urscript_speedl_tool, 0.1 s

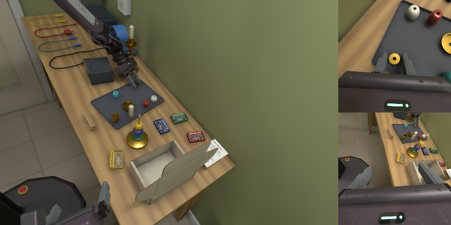R -117 502 153, -9 57 82, 85 -38 36, 110. L -53 692 789, 56 78 -27, -44 0 -90, 32. Base. Camera 713, 13 74 66, 99 -17 0

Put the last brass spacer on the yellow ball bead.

speedl(in_tool([0.000, 0.000, 0.000, 0.00, 0.00, 0.00]), a=5) # right
rq_move(0) # right
speedl(in_tool([0.000, 0.000, 0.000, 0.00, 0.00, 0.00]), a=5) # left
rq_move(206) # left
set_base([0.000, 0.000, 0.00])
